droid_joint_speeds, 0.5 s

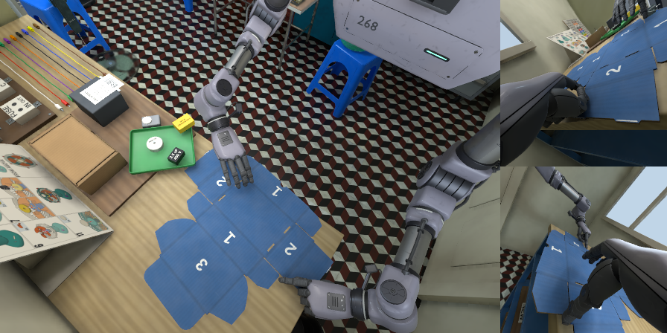R joints -31 25 121 78 -54 -70, 279 -184 836, 19 37 -91, 42 81 42, 96, tips 17 -14 123, 26 105 124, 5 106 125, -16 106 122, -40 102 103. L joints -1 7 93 60 -68 -72, 439 150 787, 16 -31 -94, -44 83 -35, 0, tips 33 -78 95, 26 -110 123, 5 -40 64, -11 -37 59, -27 -36 55. Torso joints 522. Base. Camera 543 1 1506, -39 -22 -89, -59 80 6

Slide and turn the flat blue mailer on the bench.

[0.12, -0.19, -0.03, -0.17, -0.15, 0.05, 0.04, -0.002, 0.003, 0.000, 0.000, 0.000, 0.000, 0.000, 0.000, 0.000, 0.000, 0.000, 0.000, 0.000, 0.000, 0.000, -0.13, 0.23, 0.10, 0.22, 0.05, -0.01, 1.00, 0.000, 0.000, 0.000, 0.001, -0.003, -0.005, 0.000, 0.000, 0.000, 0.000, 0.000, 0.000, 0.000, 0.000, 0.000, 0.000, 0.000, 0.000, 0.000]
